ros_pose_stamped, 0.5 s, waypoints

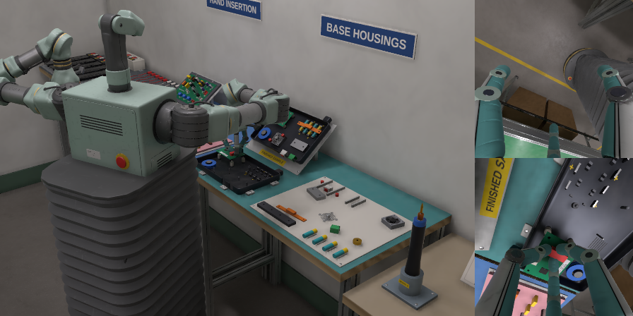R 551 -64 837, 0 0 -100, -90 43 0, 11, tips 0 -13 145, 11 6 146, -13 7 146. L 220 422 1041, 0 0 -100, 56 -83 0, 142, tips 0 82 147, 71 -41 147, -71 -41 147. Base. Camera -1076 -987 1711, 78 44 -44, 48 -88 -2
right_pose: {position: {x: 0.5514, y: -0.0644, z: 0.8369}, orientation: {x: -0.535, y: 0.845, z: 0.000, w: 0.001}}
right_gripper: {position: 0.0111}
right_thumb: {thumb_x: 0.0000, thumb_y: -0.0129, thumb_z: 0.1454}
right_index: {index_x: 0.0113, index_y: 0.0063, index_z: 0.1460}
right_middle: {middle_x: -0.0129, middle_y: 0.0073, middle_z: 0.1455}
left_pose: {position: {x: 0.2195, y: 0.4217, z: 1.0406}, orientation: {x: 0.956, y: 0.294, z: 0.000, w: 0.001}}
left_gripper: {position: 0.1421}
left_thumb: {thumb_x: 0.0000, thumb_y: 0.0820, thumb_z: 0.1466}
left_index: {index_x: 0.0711, index_y: -0.0410, index_z: 0.1465}
left_middle: {middle_x: -0.0711, middle_y: -0.0410, middle_z: 0.1465}
base: {forward: 0.0000, left: 0.0000, turn_left: 0.000}

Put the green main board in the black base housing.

right_pose: {position: {x: 0.5555, y: -0.0647, z: 0.8316}, orientation: {x: -0.544, y: 0.839, z: -0.001, w: -0.007}}
right_gripper: {position: 0.0003}
right_thumb: {thumb_x: 0.0000, thumb_y: 0.0002, thumb_z: 0.1381}
right_index: {index_x: -0.0088, index_y: -0.0029, index_z: 0.1330}
right_middle: {middle_x: 0.0069, middle_y: -0.0017, middle_z: 0.1329}
left_pose: {position: {x: 0.2195, y: 0.4215, z: 1.0407}, orientation: {x: 0.956, y: 0.294, z: 0.000, w: 0.001}}
base: {forward: 0.0000, left: 0.0001, turn_left: 0.000}
